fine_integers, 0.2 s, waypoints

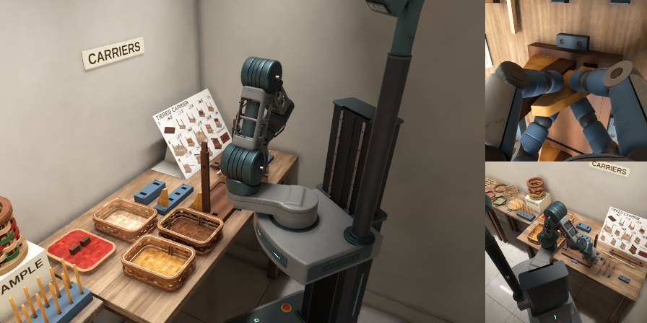R 51 -378 901, 27 -35 -90, 18 93 -32, 16, tips 0 -17 156, 17 0 156, 0 18 157, -19 0 156. Base. Camera 631 763 1646, -39 -78 -49, -90 44 2
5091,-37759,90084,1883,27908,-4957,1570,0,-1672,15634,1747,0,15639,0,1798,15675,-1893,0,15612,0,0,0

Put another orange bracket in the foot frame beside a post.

5230,-37821,89476,2008,27909,-4977,88,0,-406,14981,-194,50,14582,0,-389,14386,3,100,14609,4,0,0
